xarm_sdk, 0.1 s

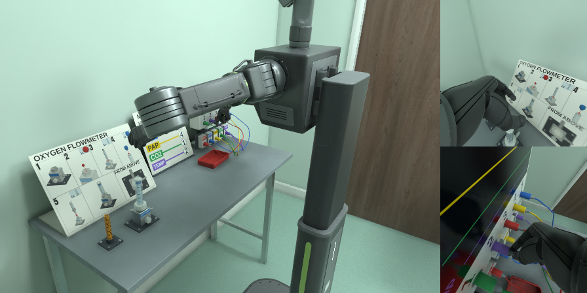R 621 -330 159, 44 38 -81, 2 -91 -42, 0, tips 3 43 101, 14 40 105, 5 39 53, -8 35 47, -18 35 43. L 430 329 313, 58 -27 -77, -42 -91 0, 21, tips 13 -16 104, 13 -63 106, 5 -36 62, -8 -34 55, -18 -33 50. Base. Camera -387 964 736, 55 -73 -40, -79 -61 1
right.set_servo_cartesian([621.0, -330.1, 158.8, -152.6, -24.3, -10.6])
right.set_gripper_position(0)
right.move_thumb(2.6, 42.7, 101.0)
right.move_index(14.4, 40.2, 104.6)
right.move_middle(5.4, 38.7, 52.6)
right.move_ring(-8.2, 35.3, 47.1)
right.move_little(-18.1, 35.1, 42.8)
left.set_servo_cartesian([429.9, 329.3, 313.5, 179.9, -40.0, -24.7])
left.set_gripper_position(223)
left.move_thumb(12.7, -15.7, 104.2)
left.move_index(12.9, -62.8, 105.6)
left.move_middle(4.8, -36.2, 62.2)
left.move_ring(-8.1, -33.9, 55.5)
left.move_little(-18.0, -32.7, 49.9)
base.move(0.0, 0.0, 0.0)

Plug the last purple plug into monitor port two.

right.set_servo_cartesian([632.7, -327.9, 163.5, -152.4, -24.9, -10.4])
right.move_thumb(14.5, 57.6, 95.1)
right.move_index(18.6, 20.7, 94.2)
right.move_middle(5.5, 38.1, 52.1)
right.move_ring(-8.4, 35.1, 47.3)
right.move_little(-17.7, 34.9, 42.8)
left.set_servo_cartesian([432.3, 329.7, 312.2, 179.7, -39.9, -24.6])
left.set_gripper_position(222)
left.move_thumb(12.8, -15.9, 104.2)
left.move_index(12.7, -62.9, 104.8)
left.move_middle(4.8, -36.7, 61.8)
left.move_ring(-8.1, -34.2, 55.4)
left.move_little(-17.8, -32.7, 49.6)
base.move(0.3, 0.0, 0.0)
